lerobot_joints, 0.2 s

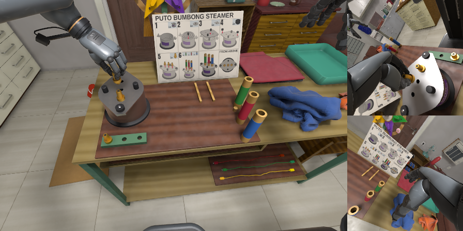R joints 50 122 -26 119 110 -66 29, 495 -382 1162, 0 0 -100, 100 0 0, 96, tips 17 -13 122, 29 106 123, 6 107 125, -18 107 121. L joints 100 66 -91 82 147 -75 -91, 592 166 1000, 15 -8 -99, 44 90 0, 9, tips 16 -33 123, 25 -60 125, 6 -58 125, -13 -54 121. Torso joints 577. Camera 127 -5 1326, 64 -4 -77, -6 -100 0
{"right_j1.pos": 49.6, "right_j2.pos": 121.8, "right_j3.pos": -25.8, "right_j4.pos": 119.4, "right_j5.pos": 109.7, "right_j6.pos": -66.0, "right_j7.pos": 29.2, "right_grip.pos": 100, "right_thumb_x.pos": 16.8, "right_thumb_y.pos": -12.7, "right_thumb_z.pos": 121.9, "right_index_x.pos": 29.1, "right_index_y.pos": 106.0, "right_index_z.pos": 123.5, "right_middle_x.pos": 5.6, "right_middle_y.pos": 107.0, "right_middle_z.pos": 124.6, "right_ring_x.pos": -18.0, "right_ring_y.pos": 106.8, "right_ring_z.pos": 121.1, "left_j1.pos": 99.9, "left_j2.pos": 66.1, "left_j3.pos": -91.2, "left_j4.pos": 82.3, "left_j5.pos": 146.7, "left_j6.pos": -75.2, "left_j7.pos": -91.2, "left_grip.pos": 10, "left_thumb_x.pos": 16.3, "left_thumb_y.pos": -32.9, "left_thumb_z.pos": 122.8, "left_index_x.pos": 24.7, "left_index_y.pos": -59.8, "left_index_z.pos": 124.5, "left_middle_x.pos": 5.6, "left_middle_y.pos": -57.9, "left_middle_z.pos": 124.7, "left_ring_x.pos": -13.2, "left_ring_y.pos": -54.0, "left_ring_z.pos": 121.3, "t1.pos": 576.6}

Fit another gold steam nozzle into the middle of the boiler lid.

{"right_j1.pos": 49.7, "right_j2.pos": 122.0, "right_j3.pos": -25.9, "right_j4.pos": 119.4, "right_j5.pos": 109.9, "right_j6.pos": -65.9, "right_j7.pos": 29.1, "right_grip.pos": 100, "right_thumb_x.pos": 16.8, "right_thumb_y.pos": -12.7, "right_thumb_z.pos": 121.9, "right_index_x.pos": 29.1, "right_index_y.pos": 105.9, "right_index_z.pos": 123.5, "right_middle_x.pos": 5.6, "right_middle_y.pos": 107.0, "right_middle_z.pos": 124.6, "right_ring_x.pos": -18.0, "right_ring_y.pos": 106.8, "right_ring_z.pos": 121.1, "left_j1.pos": 98.1, "left_j2.pos": 65.4, "left_j3.pos": -91.4, "left_j4.pos": 82.5, "left_j5.pos": 145.2, "left_j6.pos": -73.0, "left_j7.pos": -91.6, "left_grip.pos": 0, "left_thumb_x.pos": 17.9, "left_thumb_y.pos": -45.5, "left_thumb_z.pos": 119.0, "left_index_x.pos": 23.7, "left_index_y.pos": -52.0, "left_index_z.pos": 121.9, "left_middle_x.pos": 5.6, "left_middle_y.pos": -54.1, "left_middle_z.pos": 123.4, "left_ring_x.pos": -13.4, "left_ring_y.pos": -54.1, "left_ring_z.pos": 121.3, "t1.pos": 576.7}
